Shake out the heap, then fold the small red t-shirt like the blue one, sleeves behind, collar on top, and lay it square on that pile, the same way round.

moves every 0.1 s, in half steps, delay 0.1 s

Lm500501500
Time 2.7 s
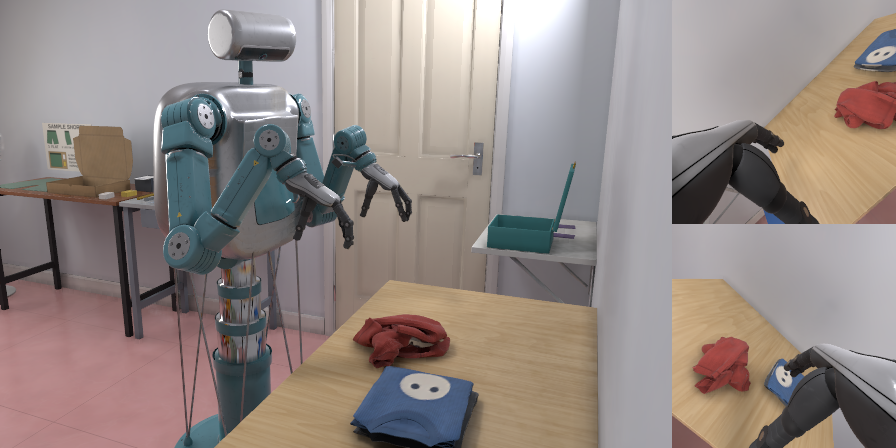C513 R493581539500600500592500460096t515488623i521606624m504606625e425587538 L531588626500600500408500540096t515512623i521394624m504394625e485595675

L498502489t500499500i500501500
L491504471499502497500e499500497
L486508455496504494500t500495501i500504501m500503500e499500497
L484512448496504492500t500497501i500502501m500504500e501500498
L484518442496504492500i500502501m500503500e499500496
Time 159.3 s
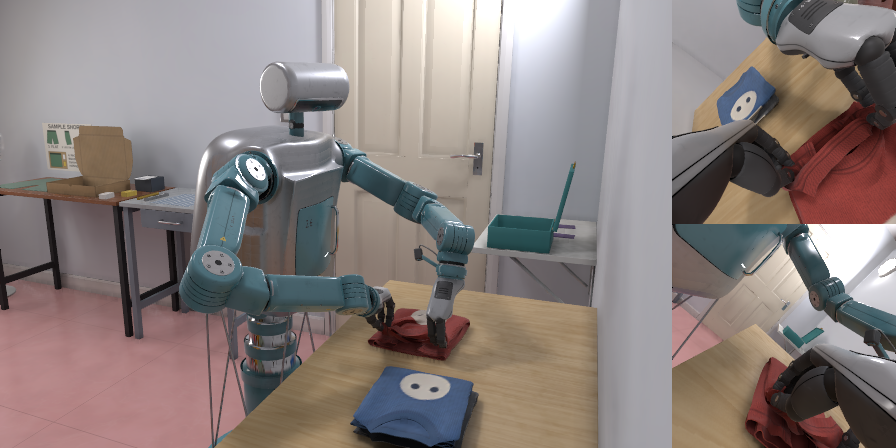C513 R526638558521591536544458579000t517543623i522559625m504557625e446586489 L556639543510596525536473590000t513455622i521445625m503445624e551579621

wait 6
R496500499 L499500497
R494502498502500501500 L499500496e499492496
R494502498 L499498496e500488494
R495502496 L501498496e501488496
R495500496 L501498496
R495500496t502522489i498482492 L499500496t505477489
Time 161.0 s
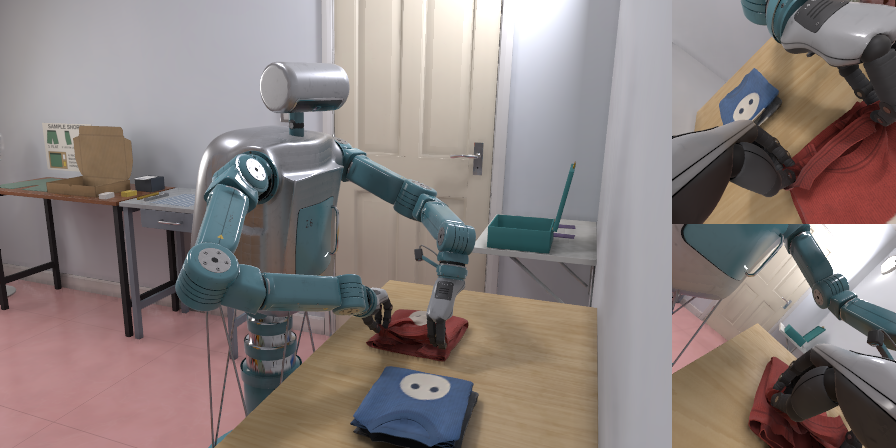C513 R524638556519592534545461580001t516542623i522559625m504557625e445584488 L556638540509597523536476590002t515460624i521444625m504443625e551577619

R499500497492500504500t499491502i500501500m500503501 L499500497496500501500t500507501m500497501
R499500497492500504500t499490501i500504500m501505500 L501498498495500502500t500504500i500496500m500497500e508496503
R499500497492500504500t499494500i500503500m500503500 L499498497i500498500
R499498497492500504500t500496500i500504500m500504500 L499498497497500501500t500503500i500496500m500496500
R497498497494500504500 L498498495497500501500t500502500i500498500m500498500
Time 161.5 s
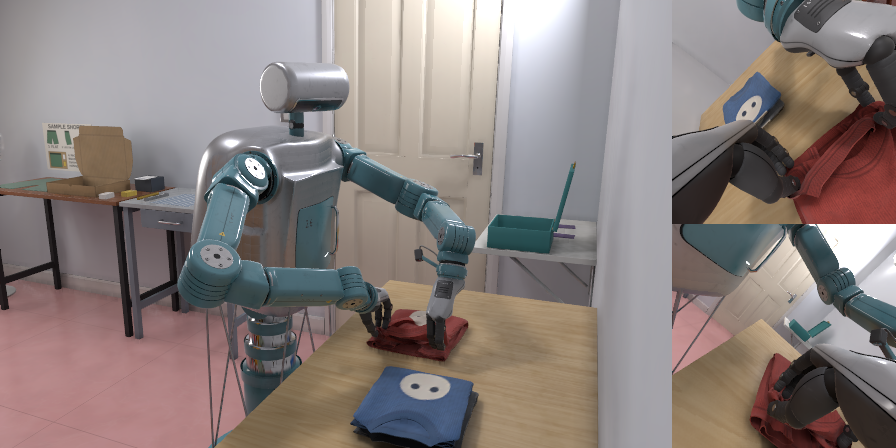C513 R523638556516595528547468582016t515531624i521562625m504562625e446583488 L556638540507598520536479591015t516468624i521439626m504439625e552577621

R497498497494500504500t500497500i500503500m500504500 L498498495495500502500t500504500i500496500m500496500
R499500497492500504500t500498500m500502500 L496500494t500502500i500498500m500498500
R498500495492500504500t500497500i500503500m500503500 L498500495497500501500t500503500i500497500m500497500
R496500492 L496498492m500498500
R493500489497500501500m500501500 L495498490
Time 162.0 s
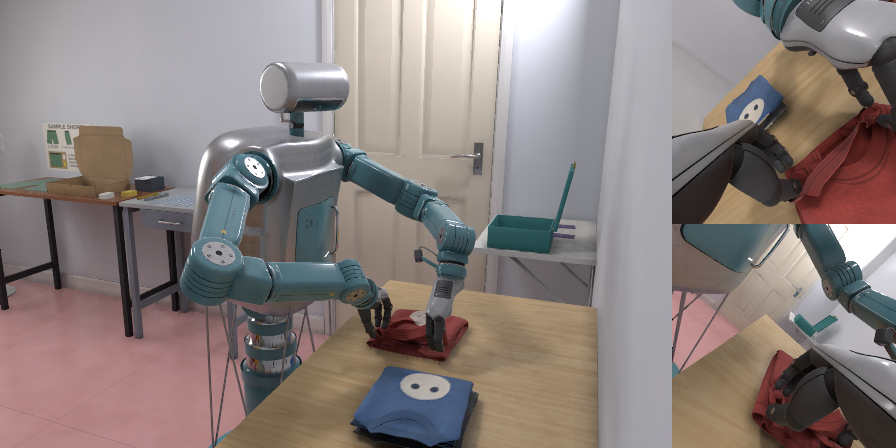C513 R522638554513597523548474584024t515528624i521566625m504566625e447581487 L555638538506598517536482591023t515472624i521434625m504434625e551577620

R492500487497500501500 L494498487t500501500i500499500m500499500
R491500484497500501500 L494498487498500499500t500501500
R489502482497500501500 L494498487
R490502480497500501500 L494498487
R490502480497500501500m500501500 L494496487t500501500i500499500m500499500
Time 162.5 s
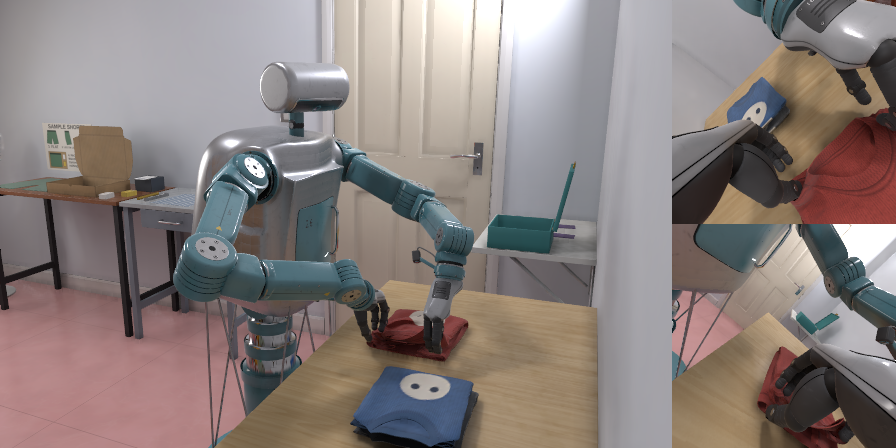C513 R520638550512597520548476584025t515527624i521567625m504567625e444579486 L553637535506598516536483592025t515473624i521433625m504433625e549577617

R491500482497500503500 L495496490
R493500485t500499500i500501500 L496496492t500501500i500499500m500499500
R495500490 L498494495502500501500t500501500
R496500492t500498500i500502500m500501500 L499492497503500499500t500502500i500499500m500499500
R498496495503498499500i500501500 L499488497505500498500
